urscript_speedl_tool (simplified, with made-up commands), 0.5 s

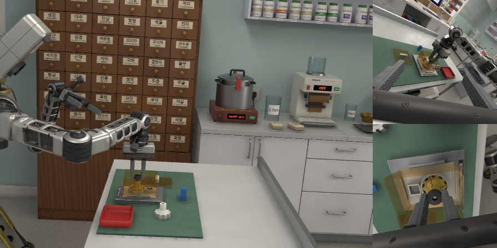R -137 609 1619, 0 100 0, -99 0 -14, 25. L -365 426 1856, 77 24 -59, -49 -38 -79, 110. Camera 1540, 2 24 97, 100 -7 0

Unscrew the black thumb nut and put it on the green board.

right: speedl(in_tool([0.001, 0.000, -0.001, 0.00, 0.01, -2.08]), a=5)
right: rq_move(255)
left: speedl(in_tool([0.000, 0.000, 0.000, 0.00, 0.00, 0.00]), a=5)
left: rq_move(0)
